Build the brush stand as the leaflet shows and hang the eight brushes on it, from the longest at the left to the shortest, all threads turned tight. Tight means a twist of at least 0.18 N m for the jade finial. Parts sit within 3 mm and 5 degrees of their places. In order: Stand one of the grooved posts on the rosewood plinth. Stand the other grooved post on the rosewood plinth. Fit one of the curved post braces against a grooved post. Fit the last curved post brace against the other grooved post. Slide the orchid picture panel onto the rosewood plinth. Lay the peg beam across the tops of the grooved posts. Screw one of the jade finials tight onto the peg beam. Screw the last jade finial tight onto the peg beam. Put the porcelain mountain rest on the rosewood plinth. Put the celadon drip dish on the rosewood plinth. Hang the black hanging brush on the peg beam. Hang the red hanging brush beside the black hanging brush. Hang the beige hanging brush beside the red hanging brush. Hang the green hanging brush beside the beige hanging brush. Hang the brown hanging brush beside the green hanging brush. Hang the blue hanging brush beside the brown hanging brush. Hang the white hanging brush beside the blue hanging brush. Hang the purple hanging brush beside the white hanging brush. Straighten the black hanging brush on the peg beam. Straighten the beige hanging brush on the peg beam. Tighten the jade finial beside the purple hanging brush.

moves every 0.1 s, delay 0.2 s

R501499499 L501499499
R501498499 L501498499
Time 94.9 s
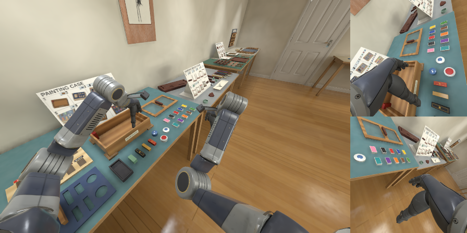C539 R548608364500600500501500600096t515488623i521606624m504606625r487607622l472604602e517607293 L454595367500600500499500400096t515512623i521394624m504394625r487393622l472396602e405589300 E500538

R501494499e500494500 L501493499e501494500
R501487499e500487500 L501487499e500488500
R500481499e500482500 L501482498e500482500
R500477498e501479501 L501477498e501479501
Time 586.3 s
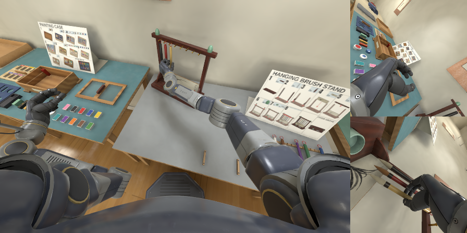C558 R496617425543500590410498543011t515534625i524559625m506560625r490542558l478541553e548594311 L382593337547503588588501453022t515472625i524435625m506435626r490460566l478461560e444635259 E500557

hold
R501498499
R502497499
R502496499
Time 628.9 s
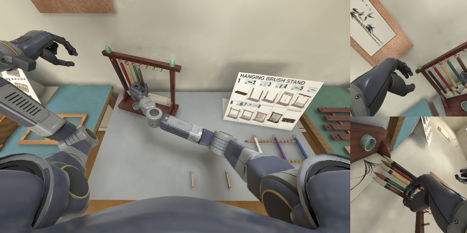C558 R459613371514503599401499514010t515533624i524558625m506558625r490542559l479540554e550620291 L408564354510583555485556418022t515472625i524435625m506435626r490460566l478461560e413609290 E500557

R504499507
R504499506
R503501504
R502502502
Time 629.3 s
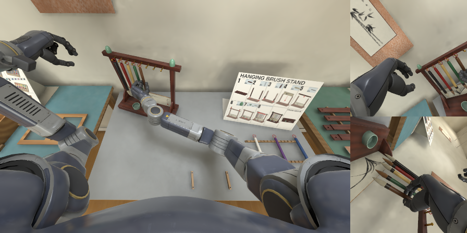C558 R460613374514503599401500514010t515533624i524558625m506558625r490542559l479540554e551619291 L408564354510583555485556418022t515472625i524435625m506435626r490460566l478461560e413609290 E500557

R501503500
hold
R501501498
hold
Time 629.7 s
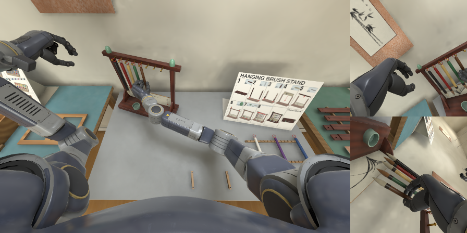C558 R461614376514503599401500514010t515533624i524558625m506558625r490542559l479540554e551619292 L408564354510583555485556418022t515472625i524435625m506435626r490460566l478461560e413609290 E500557

hold
hold
hold
hold
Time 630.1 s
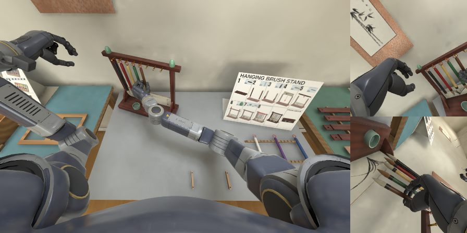C558 R461615376514503599401500514010t515533624i524558625m506558625r490542559l479540554e551619291 L408564354510583555485556418022t515472625i524435625m506435626r490460566l478461560e413609290 E500557

hold
hold
hold
hold
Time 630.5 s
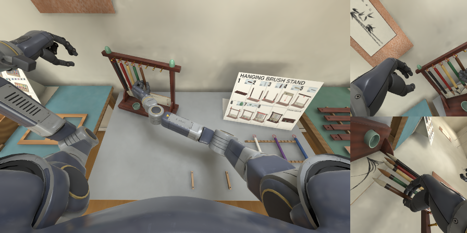C558 R461615376514503599401500514010t515533624i524558625m506558625r490542559l479540554e551619291 L408564354510583555485556418022t515472625i524435625m506435626r490460566l478461560e413609290 E500557

Rt501505499
Rt501502500i500498500m500499500
Rt500499500i500501500m500501500
Rt500499500i500502500m500502500
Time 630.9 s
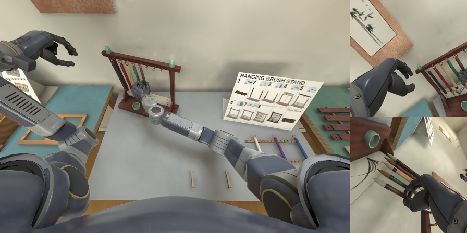C558 R461615376514503599401500514010t515533624i524558625m506558625r490542559l479540554e551619291 L408564354510583555485556418022t515472625i524435625m506435626r490460566l478461560e413609290 E500557

Rt500498500i500503500m500503500
Rt500498500i500503500m500503500
Rt500499500i500504500m500503500r500500502l500500502
Rl500498503
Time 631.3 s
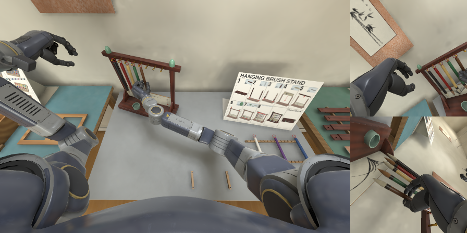C558 R461615375514503599401500514014t515531624i524560626m506560625r490542559l479540554e551619291 L408564354510583555485556418022t515472625i524435625m506435626r490460566l478461560e413609290 E500557

Rl501498503
R501498496r500500502l501499503 L501494499
R500498492 L501486499
R499499486r499500502 L501478499
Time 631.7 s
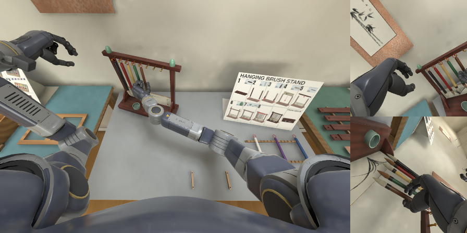C558 R461615375514503599401500514018t515530624i524564626m506563625r490541561l479538557e551619291 L408564354510583555485556418022t515472625i524435625m506435626r490460566l478461560e412608291 E500557

R499499481r499500502l500500501 L502473498
R499498476r500500502 L502473498
R499498472l500501501 L501477499
R502495469r500499501e505507490 L501484499
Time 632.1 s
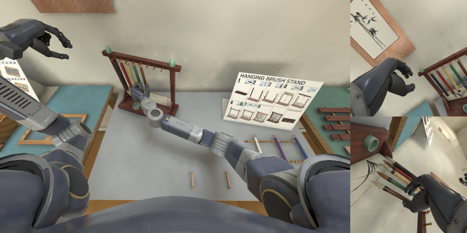C558 R460615370514503599401500514018t515530624i524564626m506563625r490541564l479538559e551621289 L408556354510583555485556418022t515472625i524435625m506435626r490460566l478461560e409602294 E500557

R508491468r500499501e508508488
R517486469e512510483
R523482469e515511479
R528479471e516511478
